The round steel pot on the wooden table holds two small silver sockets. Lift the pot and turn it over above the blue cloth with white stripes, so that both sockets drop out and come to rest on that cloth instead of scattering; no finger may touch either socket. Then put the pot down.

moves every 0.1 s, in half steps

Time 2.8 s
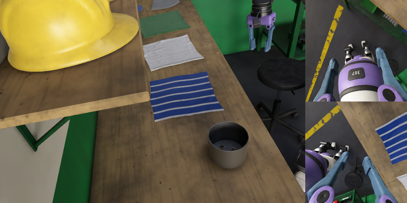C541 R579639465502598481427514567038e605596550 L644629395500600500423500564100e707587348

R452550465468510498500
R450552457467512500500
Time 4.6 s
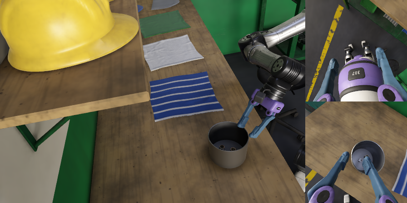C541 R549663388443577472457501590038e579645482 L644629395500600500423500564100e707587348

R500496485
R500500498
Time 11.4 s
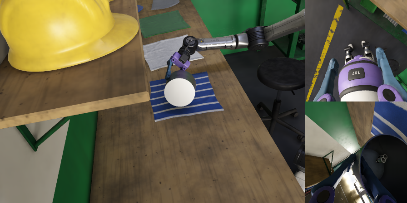C541 R490669479447520417569567472002e599664528 L644629395500600500423500564100e707587348

R503496530468500502500
R503498528470500503500
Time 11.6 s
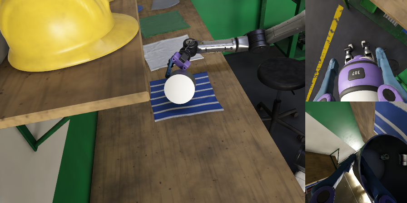C541 R491668483447509416568564464002e600667526 L644629395500600500423500564100e707587348

R503500528472500503500
R503500528471500501500
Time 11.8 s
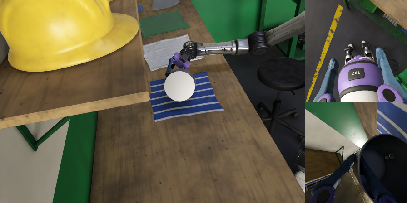C541 R491668486447499415567561457002e600668524 L644629395500600500423500564100e707587348

R502498526471500501500
R501494527471500501500
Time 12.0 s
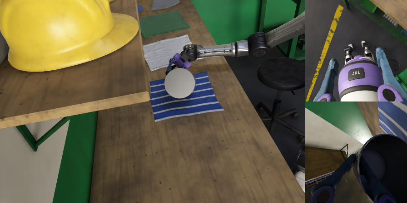C541 R491668489447489416567556451002e599669522 L644629395500600500423500564100e707587348

R502492524476500502500
R503490520480500501500
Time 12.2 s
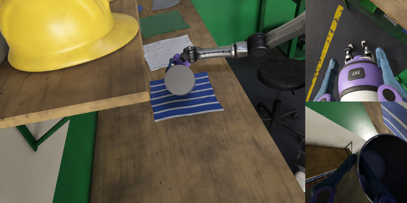C541 R492668492447481417566552446002e598668520 L644629395500600500423500564100e707587348

R501492512486500501500
hold
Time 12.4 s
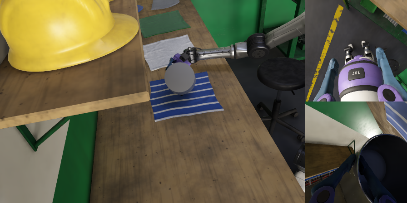C541 R492667494447476418566549443002e598668519 L644629395500600500423500564100e707587348

hold
R500496498501500498500
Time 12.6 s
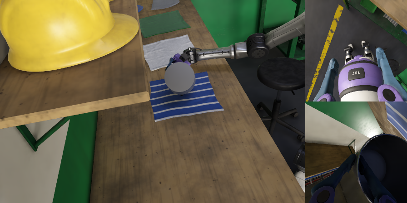C541 R492667494447476419566549443002e598668519 L644629395500600500423500564100e707587348

R500488490507496496500
R499478478516492496500
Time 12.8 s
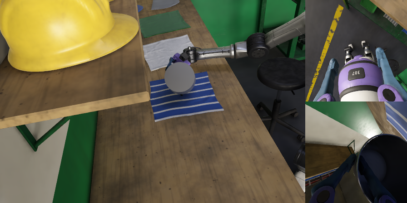C541 R492666493448478417567550445002e598668520 L644629395500600500423500564100e707587348

R499472465524488498500
R499472455531484499500
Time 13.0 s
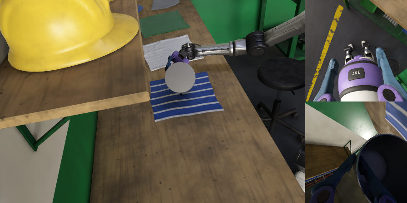C541 R491663489452487413569554453002e597665522 L644629395500600500423500564100e707587348

R501478448533484500500
R506482443533484500500
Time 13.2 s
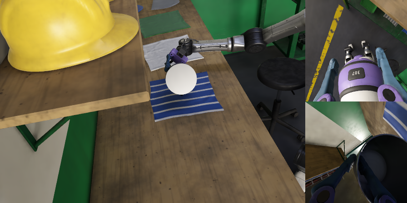C541 R491661483457498410572560465002e594661523 L644629395500600500423500564100e707587348

R511488435531484500500
R514490431532484502500
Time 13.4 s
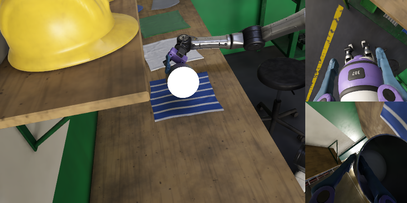C541 R492659476463510408574564477002e593659523 L644629395500600500423500564100e707587348

R517496428532484504500
R518502425532484504500
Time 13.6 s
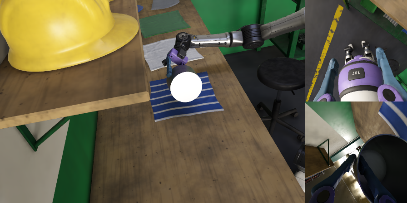C541 R494659468468521408573567490002e591656523 L644629395500600500423500564100e707587348

R521504420530484505500e483486482
R525506418531484507500e484488477
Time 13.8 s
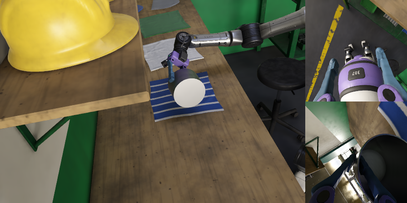C541 R496660459473532409572569503002e589654521 L644629395500600500423500564100e707587348

R527506417531484509500e480484476
R527500419531484509500e479480474
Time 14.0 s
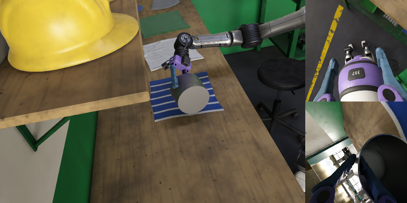C541 R499661449478542412569570516002e587653519 L644629395500600500423500564100e707587348

R528494421531484509500e480480468
R529488425529484509500
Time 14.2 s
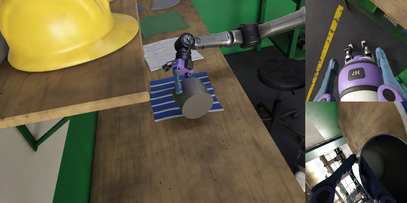C541 R502660441481552417565570529002e585650515 L644629395500600500423500564100e707587348

R530488431530484511500
R531490436530484513500
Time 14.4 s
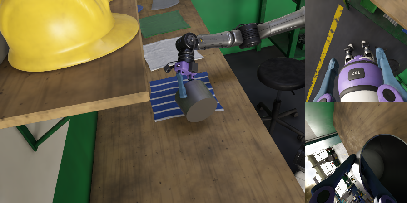C541 R505659433484561422560569541002e583648511 L644629395500600500423500564100e707587348

R534492438528484514500
R534494440528484514500
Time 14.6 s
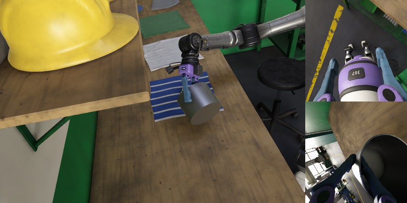C541 R509659426485568429553566552002e581646507 L644629395500600500423500564100e707587348

R535496442528484514500
R533498442529484515500
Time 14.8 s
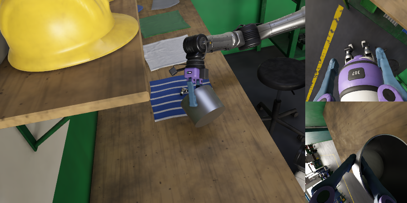C541 R512658419485575436546563563002e579644502 L644629395500600500423500564100e707587348

R535502442527484516500
R535504444527484518500
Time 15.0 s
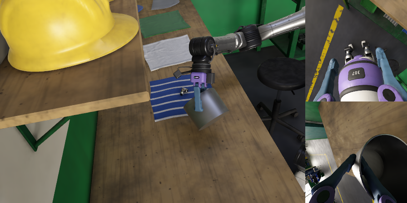C541 R516659412483581443538558572002e578643497 L644629395500600500423500564100e707587348

R536506446527484518500
R536506446525484518500
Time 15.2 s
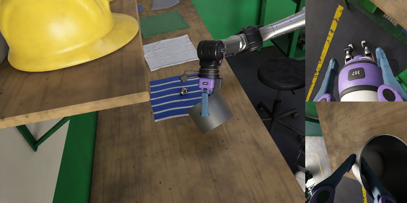C541 R520660406481585451529553580002e578642491 L644629395500600500423500564100e707587348

R538510447524484521500
R536514448524484521500e504502450
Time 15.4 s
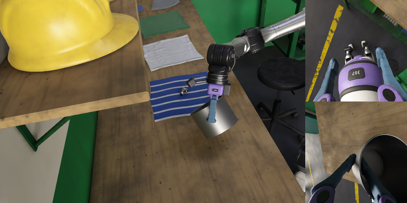C541 R524661400476588458519547586002e578642486 L644629395500600500423500564100e707587348

R537522450524484521500
R535528452524484523500
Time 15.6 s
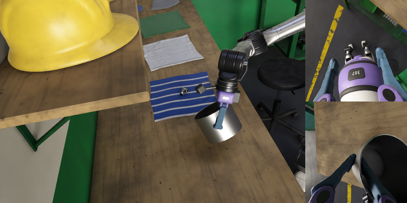C541 R528663394472589464510540591002e578642481 L644629395500600500423500564100e707587348

R532532457525484525500
R531536461522484523500
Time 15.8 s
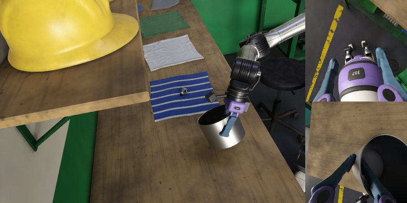C541 R532667390465589471501531595002e579643476 L644629395500600500423500564100e707587348

R529540468520484524500
R527542475521484526500
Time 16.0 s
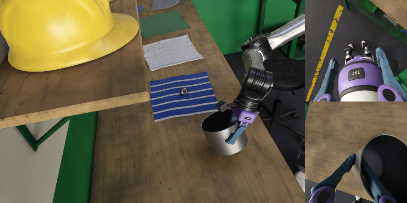C541 R535671386458588476492523597002e580644473 L644629395500600500423500564100e707587348

R522542480521486526500
R519540485519484526500
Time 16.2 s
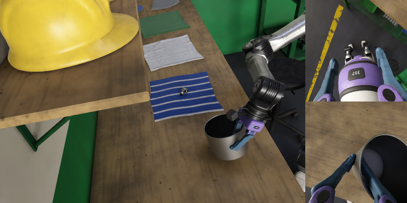C541 R537676383451585480485514598002e581645471 L644629395500600500423500564100e707587348

R516538492517484527500
R513534495517486525500
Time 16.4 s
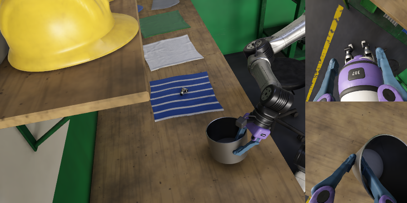C541 R539681382443580482478506597002e582647471 L644629395500600500423500564100e707587348

R508530498510492514500
R504528499
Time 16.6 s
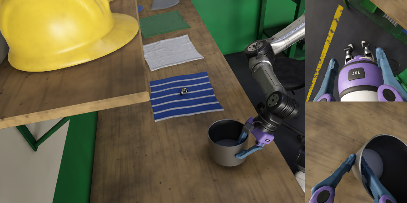C541 R540684382439577483474501597002e582648471 L644629395500600500423500564100e707587348

R500522502502500501500
R500516502
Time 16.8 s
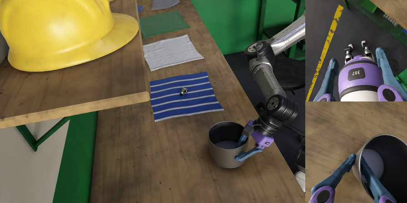C541 R540687382439577483474500597002e583649471 L644629395500600500423500564100e707587348

R500510500500500500500
hold
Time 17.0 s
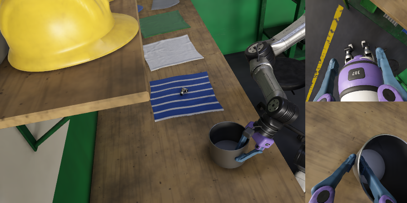C541 R540688382438577484474499596002e583649470 L644629395500600500423500564100e707587348

hold
hold
R500500502498500500540
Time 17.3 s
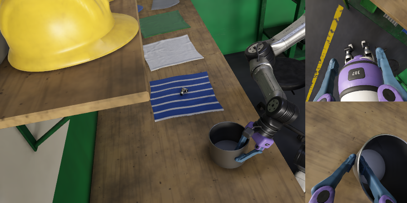C541 R540688382439577484474500596002e583649470 L644629395500600500423500564100e707587348

R500500502498500500540
R500500500500502500540
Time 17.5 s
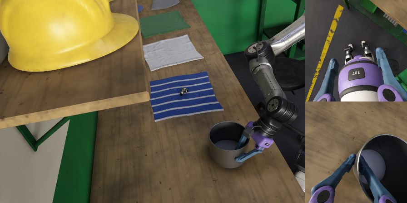C541 R540688382438577483474500596005e583650471 L644629395500600500423500564100e707587348

R500500500500502500540
R500500500500500500528
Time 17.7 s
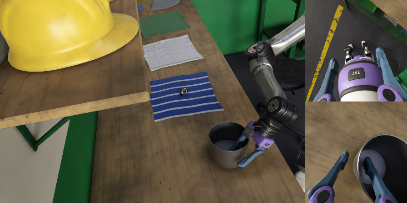C541 R540688382438577484474500597045e583650471 L644629395500600500423500564100e707587348

hold
hold
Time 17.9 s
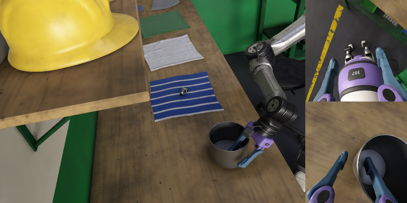C541 R540688382438577484474500597046e583650471 L644629395500600500423500564100e707587348

hold
hold
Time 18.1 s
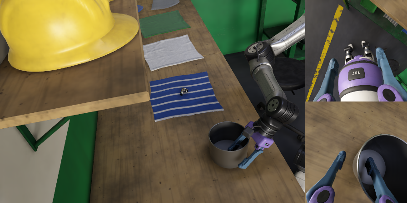C541 R540688382438577484474500597055e583650471 L644629395500600500423500564100e707587348

hold
R504488501e500502502
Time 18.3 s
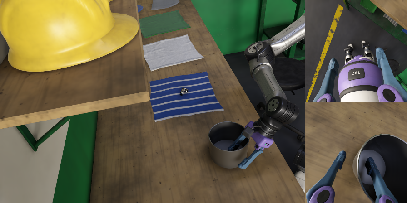C541 R540688382438577484474500597055e583650471 L644629395500600500423500564100e707587348

R511462503e497494503
R518436506e493484504
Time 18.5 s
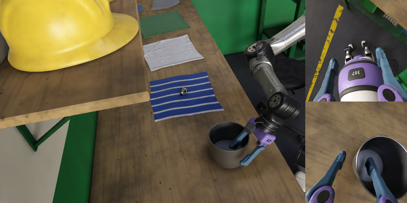C541 R542683383438577483474500597055e583649471 L644629395500600500423500564100e707587348

R522416507
R527406508
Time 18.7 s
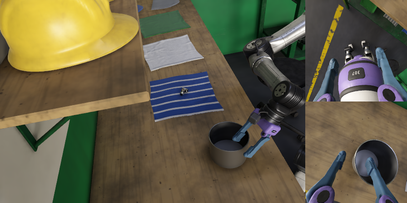C541 R544673383438577483474500597055e581646471 L644629395500600500423500564100e707587348

R527402508500502500500e484448500
R525410508e482438502
